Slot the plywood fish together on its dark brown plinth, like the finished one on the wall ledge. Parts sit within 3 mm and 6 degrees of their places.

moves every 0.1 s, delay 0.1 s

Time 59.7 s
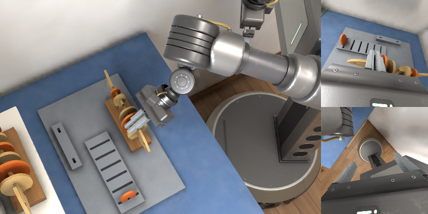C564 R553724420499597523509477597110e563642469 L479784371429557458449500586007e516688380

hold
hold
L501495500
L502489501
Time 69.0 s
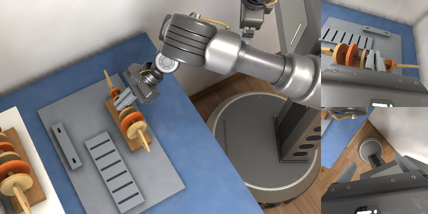C564 R553724420499597523509477597110e563642469 L470787390433564462451500587005e516692384

L500502500
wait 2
L500502500500500500510
L500502500500500500508
hold
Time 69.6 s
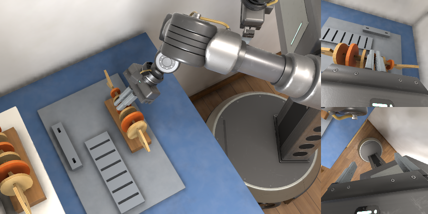C564 R553724420499597523509477597110e563642469 L470787390433564462451500587009e516693384

hold
L502495501
L505488502
L507477503
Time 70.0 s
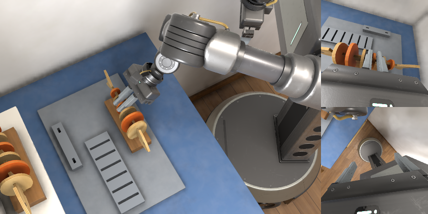C564 R553724420499597523509477597110e563642469 L470787390433564462451500587013e516691384

L508466502e513468499
L510457495500500500510e518457494
L514454484e521453483
L519459470500500499528e519458470
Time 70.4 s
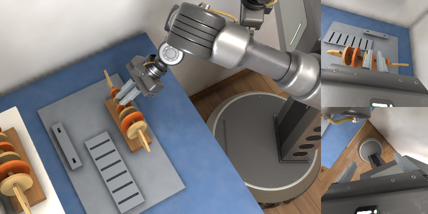C564 R553724420499597523509477597110e563642469 L474773390433564462451500587017e522677382

L523468459
L524477454500500500518
L523483456
L519486464500500500505
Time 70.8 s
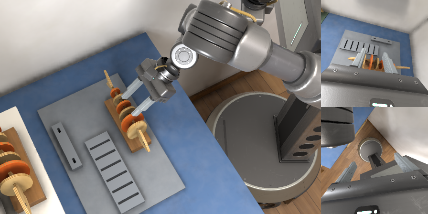C564 R553724420499597523509477597110e563642469 L482762375433564463451500587055e528666367

L515490474
L509494485
L504497493
hold
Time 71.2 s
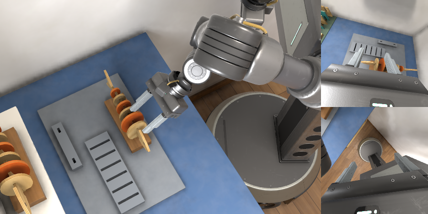C564 R553724420499597523509477597110e563642469 L487758366433564463451499587060e531663359

hold
hold
hold
hold
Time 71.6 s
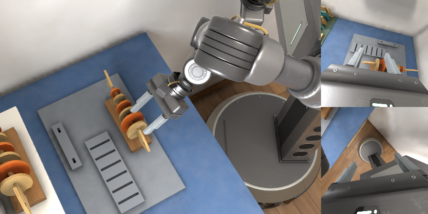C564 R553724420499597523509477597110e563642469 L487758365433564463451500587060e531663360

hold
hold
hold
hold
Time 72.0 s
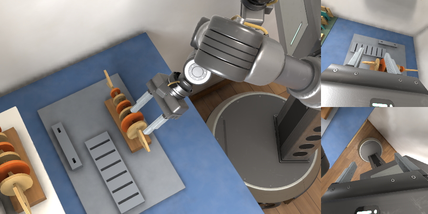C564 R553724420499597523509477597110e563642469 L487758365433564463451500587060e531663360

hold
hold
hold
hold
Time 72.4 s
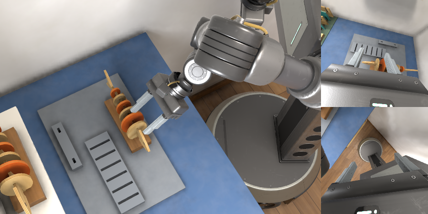C564 R553724420499597523509477597110e563642469 L487758365433564463451500587060e531663360

done
